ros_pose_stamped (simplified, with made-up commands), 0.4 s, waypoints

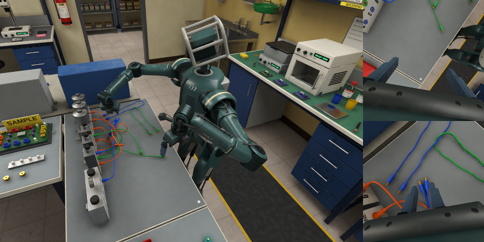R 499 -317 88, -23 -45 -86, -89 45 1, 27. L 332 316 292, 9 -24 -97, -93 -36 1, 110. Base. Camera 576 900 940, -34 -71 -62, -91 41 3
right_pose: {position: {x: 0.4993, y: -0.3172, z: 0.0883}, orientation: {x: 0.508, y: -0.821, z: 0.134, w: 0.224}}
right_gripper: {position: 0.0268}
left_pose: {position: {x: 0.3319, y: 0.3158, z: 0.2923}, orientation: {x: 0.816, y: -0.562, z: 0.106, w: 0.077}}
left_gripper: {position: 0.1100}
base: {forward: 0.0000, left: 0.0000, turn_left: 0.000}

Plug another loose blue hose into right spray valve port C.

right_pose: {position: {x: 0.4944, y: -0.3252, z: 0.0749}, orientation: {x: 0.468, y: -0.845, z: 0.126, w: 0.229}}
left_pose: {position: {x: 0.3327, y: 0.3158, z: 0.2917}, orientation: {x: 0.816, y: -0.563, z: 0.108, w: 0.075}}
